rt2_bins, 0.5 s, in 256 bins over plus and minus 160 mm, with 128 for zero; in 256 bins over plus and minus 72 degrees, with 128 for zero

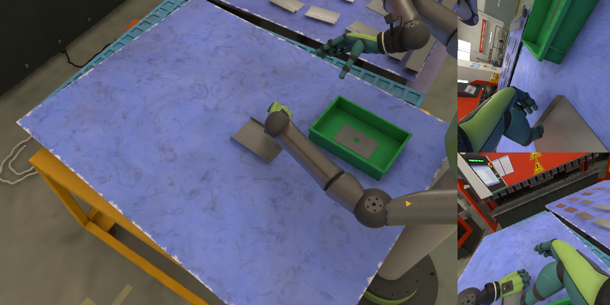R 475 -197 1210, 68 43 -59, 48 -88 -8, 96, tips 15 -12 123, 21 106 124, 4 106 125, -13 107 122, -28 104 102. L 625 -148 964, 40 -30 -87, 58 81 -1, 32, tips 15 -23 124, 21 -70 125, 4 -70 125, -12 -71 122, -27 -73 109. Camera 688 665 1995, 6 -56 -83, -100 -9 -1

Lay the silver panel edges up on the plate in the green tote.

0 128 128 128 128 128 128 0 128 128 128 128 128 128 128 128 128 128 128 128 128 128 128 128 128 118 128 128 128 171 128 128 128 128 128 128 128 128 128 128 128 128 128 128 128
